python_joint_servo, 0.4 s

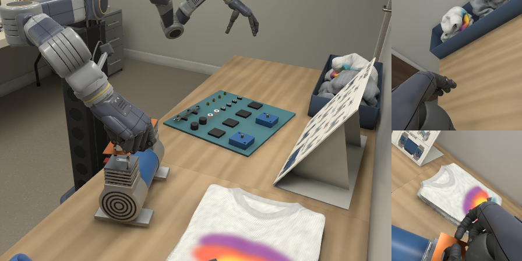R joints 77 91 -86 41 116 -76 -44, 469 -606 987, -11 15 -98, 98 15 -8, 1, tips 17 34 106, 19 56 108, 6 45 63, -10 43 56, -22 42 51. L joints 93 47 -52 116 50 -98 5, 374 446 975, 0 0 -100, -97 -26 0, 96, tips 15 12 123, 21 -106 124, 4 -106 125, -13 -107 122, -28 -104 102. Torso joints 556. Base. Camera 847 -1200 1425, -32 81 -49, 92 40 5
right.servo_j([1.350, 1.586, -1.496, 0.718, 2.031, -1.335, -0.768])
right.gripper.move(0.001)
right.move_thumb(0.017, 0.034, 0.106)
right.move_index(0.019, 0.056, 0.108)
right.move_middle(0.006, 0.045, 0.063)
right.move_ring(-0.010, 0.043, 0.056)
right.move_little(-0.022, 0.042, 0.051)
left.servo_j([1.621, 0.818, -0.900, 2.022, 0.868, -1.708, 0.086])
left.gripper.move(0.096)
left.move_thumb(0.015, 0.012, 0.123)
left.move_index(0.021, -0.106, 0.124)
left.move_middle(0.004, -0.106, 0.125)
left.move_ring(-0.013, -0.107, 0.122)
left.move_little(-0.028, -0.104, 0.102)
torso.move(0.556)
base.move(0.000, 0.000, 0.000)

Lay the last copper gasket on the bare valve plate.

right.servo_j([1.314, 1.598, -1.517, 0.684, 2.007, -1.361, -0.755])
right.gripper.move(0.000)
right.move_thumb(0.018, 0.039, 0.103)
right.move_index(0.019, 0.052, 0.105)
right.move_middle(0.007, 0.045, 0.063)
right.move_little(-0.022, 0.041, 0.052)
